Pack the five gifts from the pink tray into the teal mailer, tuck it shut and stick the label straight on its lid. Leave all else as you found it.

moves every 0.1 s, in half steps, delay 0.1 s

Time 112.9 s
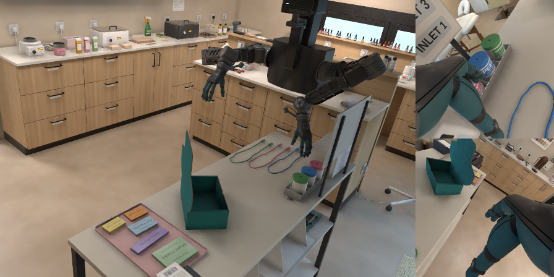C527 R527656668505600493437498423096t515488623i521606624m504606625r487607622e517632776 L633700638494600499480500598096t515512623i521394624m504394625r487393622e697592649

hold
R500498500 L500498500
R500490500e500490500 L500490500e500490500
R500480500e500480500 L500480500e500480500
R500470500e500470500 L500472500e498470499
R500464500e500464500 L500464500e498464499
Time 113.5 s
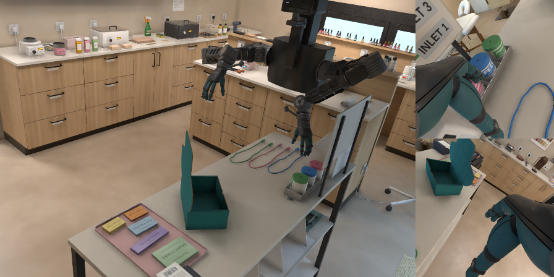C527 R527653668505600493437498423096t515488623i521606624m504606625r487607622e517630776 L633697638494600499480500598096t515512623i521394624m504394625r487393622e698590649

R500456500e500456500 L500456500e500456500
R500450500e501452498 L500448500e504452502
R500444500e501450498 L500444500e505450503
R500448500e501452498 L500448500e504452502
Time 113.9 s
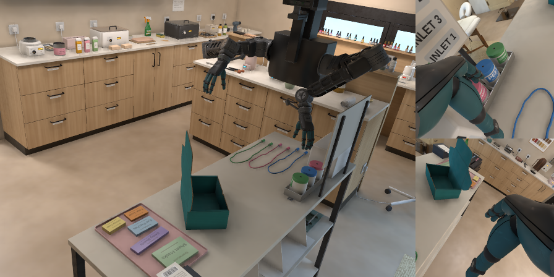C527 R527644668505600493437498423096t515488623i521606624m504606625r487607622e517621776 L633688638494600499480500598096t515512623i521394624m504394625r487393622e698581649

R500456500e500454500 L500456500e500456500
R500458500e500456500 L500458500e498458499
R500454500e500454500 L500454500e500456500
R500454500e500454500 L500454500e500454500
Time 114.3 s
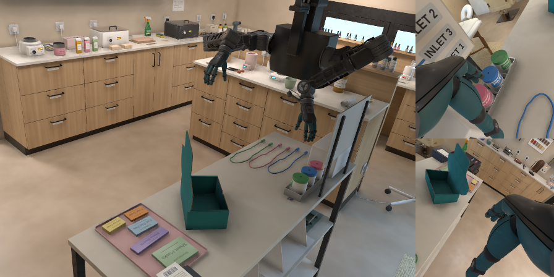C527 R527633668505600493437498423096t515488623i521606624m504606625r487607622e517611776 L633678638494600499480500598096t515512623i521394624m504394625r487393622e698571649

R500454500e500454500 L500454500e500454500
R500456500e500456500 L500456500e500454500
R500458500e500458500 L500458500e498458499
R500456500e500456500 L500456500e500456500
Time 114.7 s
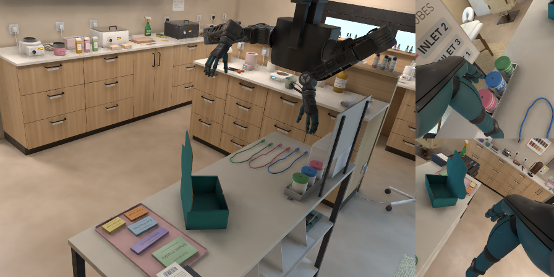C527 R527623668505600493437498423096t515488623i521606624m504606625r487607622e517601776 L633667638493600499480500598096t515512623i521394624m504394625r487393622e699561649

R500458500e500456500 L500458500e500456500
R500458500e500458500 L500458500e500458500
R500460500e500458500 L500458500e500458500
R500458500e500458500 L500458500e500458500
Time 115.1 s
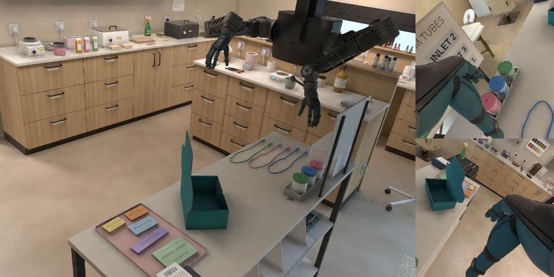C527 R527614668505600493437498423096t515488623i521606624m504606625r487607622e517591776 L633658638494600499480500598096t515512623i521394624m504394625r487393622e698552649

R500458500e500458500 L500458500e500458500
R500458500e500458500 L500458500e500458500
R500458500e500458500 L500458500e498458499
R500458500e500456500 L500458500e498456499
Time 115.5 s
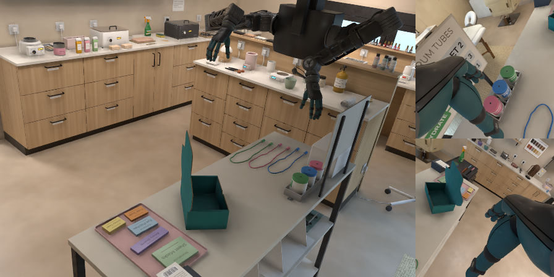C527 R527605668505600493437498423096t515488623i521606624m504606625r487607622e517582776 L633649638494600499480500598096t515512623i521394624m504394625r487393622e698543649

R500458500e500456500 L500458500e498456499
R500460500e500458500 L500462500e496458498
R500468500e499462502 L500468500e493464496
R500478500e499474502 L500478500e496474498
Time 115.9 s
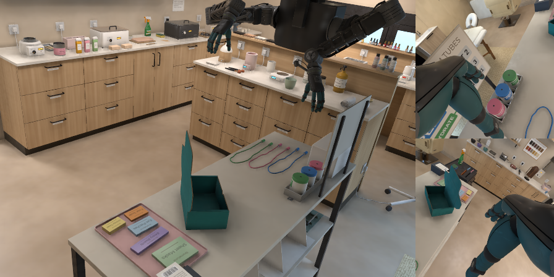C527 R527596668505600493437498423096t515488623i521606624m504606625r487607622e517573776 L633640638493600499480500598096t515512623i521394624m504394625r487393622e698533649

R500488500e500486500 L500488500e497486501
hold
hold
hold
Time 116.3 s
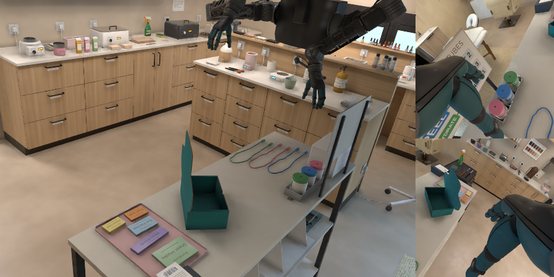C527 R527593668505600493437498423096t515488623i521606624m504606625r487607622e517569776 L633637638494600499480500598096t515512623i521394624m504394625r487393622e697530649

hold
hold
R503504499499502497500
R505510498497502494500
R508518498495504488500
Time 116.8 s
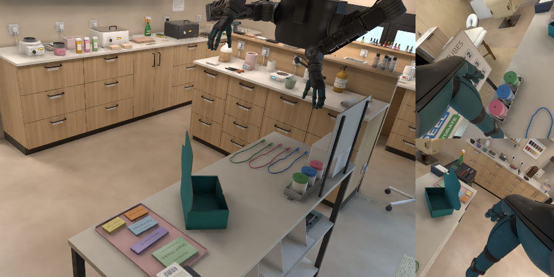C527 R527594668506600493436498423096t515488623i521606624m504606625r487607622e517569776 L633637638494600499480500598096t515512623i521394624m504394625r487393622e697530649

R510526499494508483500
R514534499493512476500e498516512
R519540499491514470500e497518519
R522546498490516465500e497524521
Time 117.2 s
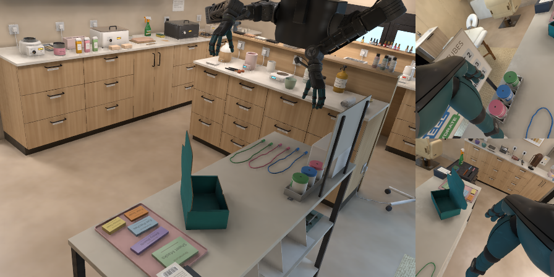C527 R531599667520597487431504427096t515488623i521606624m504606625r487607622e517573778 L633637638494600499480500598096t515512623i521394624m504394625r487393622e697530649

R526552498488520459500e498530524
R529554502488524455500e498532529
R531556506490528449500e500536534
R533556507490532444500e500538537
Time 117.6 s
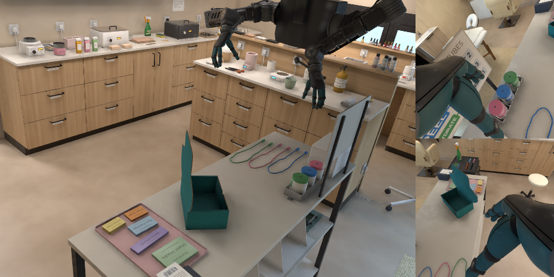C527 R538610667546585473425521438096t515488623i521606624m504606625r487607622e516579783 L633637638493600499480500598096t515512623i521394624m504394625r487393622e697530649

R531558510491536438500e502538538
R533558516494538433500e504538543
R531556519496542429500e506538547
R527556522499546424500e507536550
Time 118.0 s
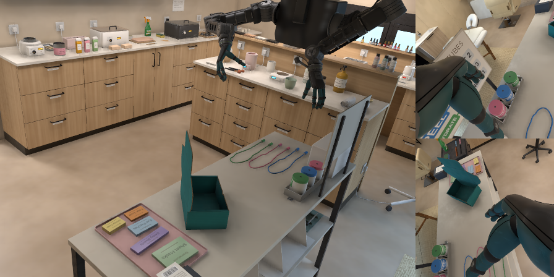C527 R546621669570554453428554457096t515488623i521606624m504606625r487607622e517587792 L633637638493600499480500598096t515512623i521394624m504394625r487393622e697530649

R524554527501550419500e510536553
R518552530505554416500e510532556
R512552536508556415500e512528557
R506556542512556413500e513524560
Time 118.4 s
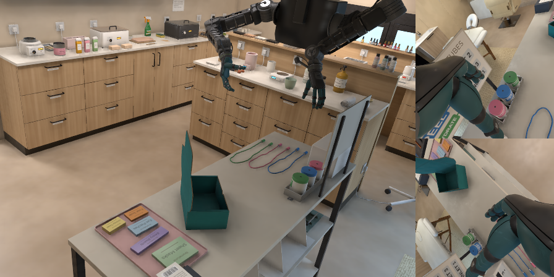C527 R550631674566512426462590480096t515488623i521606624m504606625r487607622e519595803 L633637638493600499480500598096t515512623i521394624m504394625r487393622e697530649

R501556548513558409500e515520561
R496558553514560407500e516516562
R492558560516560408500e517512560
R489562565516562408500e517508560
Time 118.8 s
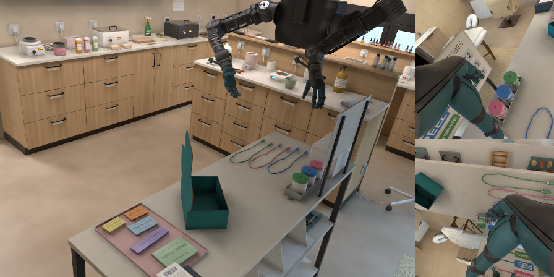C527 R549643684525487404523597493096t515488623i521606624m504606625r487607622e522599816 L633637638493600499480500598096t515512623i521394624m504394625r487393622e698530649

R486564570516562408500
R485566576518562409500
R486564584517562411500
R487564586514562416500e518490551
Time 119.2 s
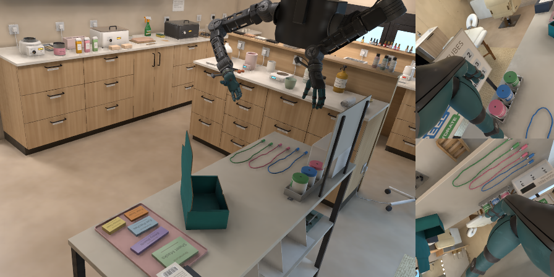C527 R544657700473501404575563479096t515488623i521606624m504606625r487607622e526600828 L633637638493600499480500598096t515512623i521394624m504394625r487393622e698530649

R492564589514562421500
R491558591512562424500
R494556595511560426500
R496552594507560433500e509478537
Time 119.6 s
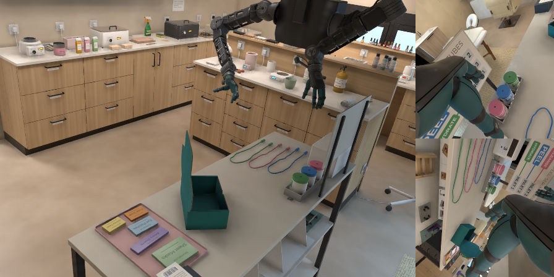C527 R541671720442535426581518445096t515488623i521606624m504606625r487607622e530597839 L633637638493600499480500598096t515512623i521394624m504394625r487393622e697529649

R497546592506558439500
R499540589505556446500
R500536587505554450500
R501530581504550456500
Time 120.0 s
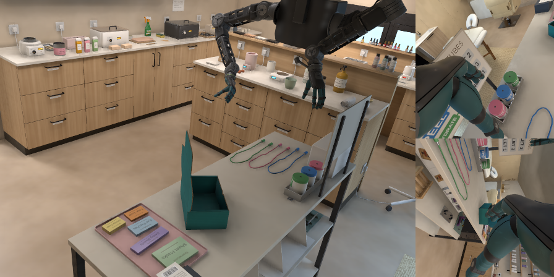C527 R540682741439565455552489415096t515488623i521606624m504606625r487607622e532593846 L633637638493600499480500598096t515512623i521394624m504394625r487393622e697529649

R501526576502546462500
R501522569501542469500
R503516561501538473500
R502512554500532479500
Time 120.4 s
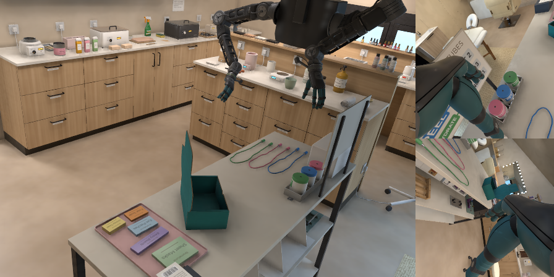C527 R541688758447581475516481403096t515488623i521606624m504606625r487607622e533588851 L633637638493600499480500598096t515512623i521394624m504394625r487393622e697529649

R502510547500528484500
R502508538501522487500
R501506528501516489500
R499504518501512494500
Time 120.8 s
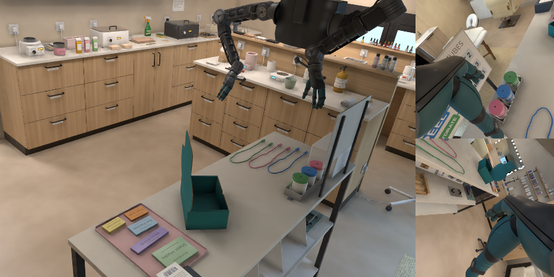C527 R542690768454587484495480402096t515488623i521606624m504606625r487607622e534586852 L633637638494600499480500598096t515512623i521394624m504394625r487393622e697529649

R500502509
hold
R500500500500500500500
hold
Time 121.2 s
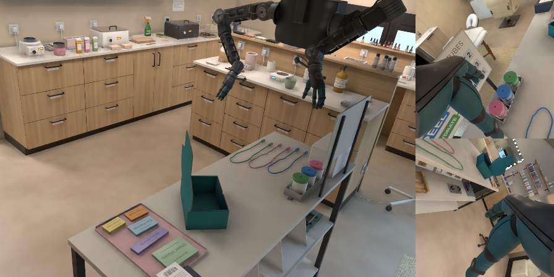C527 R542691770455588486491480402096t515488623i521606624m504606625r487607622e534585853 L633637638494600499480500598096t515512623i521394624m504394625r487393622e697529649

hold
L500490488498506504500m500501500r500501500
L503476474495512509500t500499500m500501500r500502500
L508462461494520515500t500494502i500503501m500502500r500502500
L508452456494528519500t500497501m500503500r500503500
L510450457494530519500t500492502i500503501m500502500
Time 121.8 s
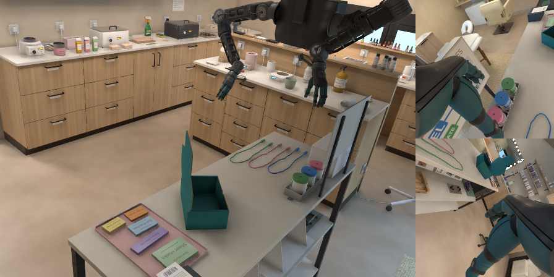C527 R542691770455588486491480402096t515488623i521606624m504606625r487607622e534585853 L634632633487599497489501599096t515510624i521395624m504395625r487395622e707529651

L510452465494530519500t500499500i500503500m500503500r500503500
L510458474493530521500t500496501i500503501m500501500
L509464480495528522500t500501499i500502500m500504500r500503500e590540545
L506470485496528520500t500495501i500503501m500502500
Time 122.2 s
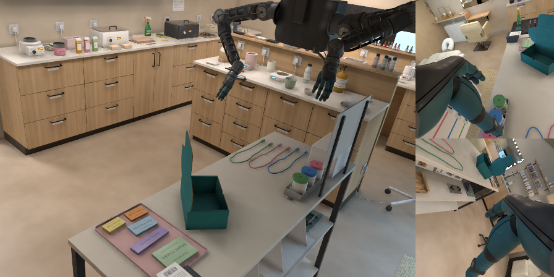C527 R542691770455588486491480402096t515488623i521606624m504606625r487607622e534585853 L635622626472596497511506599092t515505625i521399626m504398625r488398622e732535659

L503474490495528522500t500499499i500503499m500504500r500503500
L502484501495528522500t500493501i500504500
L502494513495528522500t500500499i500501499m500504500r500503500
L501502523496530520500t500496500i500501500
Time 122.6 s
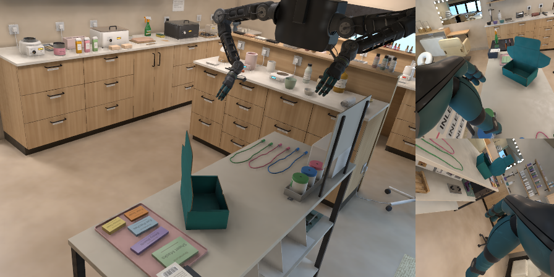C527 R542691770455588486491480402096t515488623i521606624m504606625r487607622e534585853 L635617624457590502531513594084t515502625i521404626m504402625r488401622e743538667

L499510536496530520500t500489501i500505501m500504500r500503500
L499518547497530519500t500498500i500502500m500502500
L497524560498532517500t500493500i500506500m500503500r500503500
L498526563499530513500t500504499i500498499m500501500
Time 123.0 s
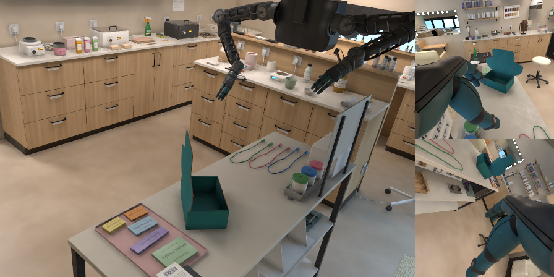C527 R542691770455588486491480402096t515488623i521606624m504606625r487607622e534585853 L634618632445583510549522584072t515494626i521407626m504406625r488405621e749543672

L498526561499528511500t500493500i500503500m500505500
L499526559500524509500t500504499i500500499m500502500r500502500
L499524556499522506500i500501500
L501522553500520504500
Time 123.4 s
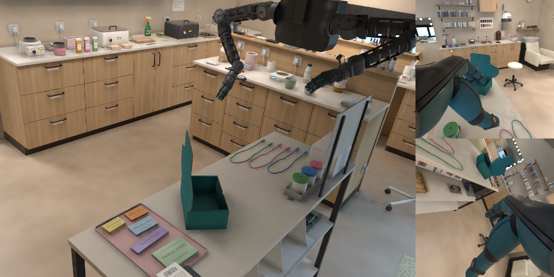C527 R542691770455588486491480402096t515488623i521606624m504606625r487607622e534585853 L633623646442578521564528572067t515492625i521410626m504409625r488407621e755553676

L501524553500522504500t500501500i500501500m500501500r500502500
L497528564500526504500
L493532579500530504500t500498500i500503500m500503500r500503500
L493536587500534504500t500495500m500501500
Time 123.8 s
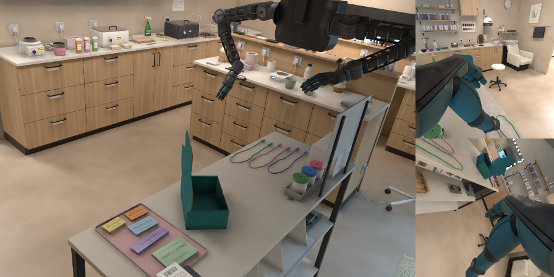C527 R542691770455588486491480402096t515488623i521606624m504606625r487607622e534585853 L633628659444577531575531559071t515496624i521410625m504410625r488409621e757560678

L492538589498536504500t500498500i500503500m500502500r500503500
L490538588497538501500t500494500i500504500m500502500
L489538583497538501500t500498500i500502500r500502500
L489538578497536501500t500494500i500503500m500502500r500502500
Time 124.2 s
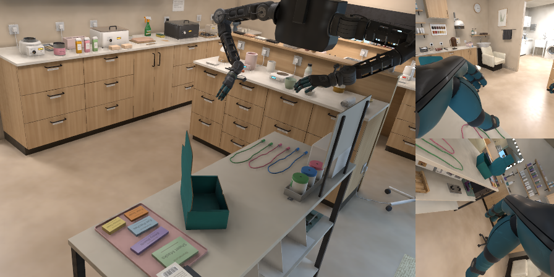C527 R542691770455588487491480402096t515488623i521606624m504606625r487607622e534585853 L632636679452576543587534537065t515493624i521414625m504412625r488412621e754566675

L485536576496536500500t500499500m500502500r500503500
L485538574496536500500t500495500i500503500r500503500
L483538568494536499500t500499500m500502500e439522446
L481538563494536499500t500495500i500503500r500503500
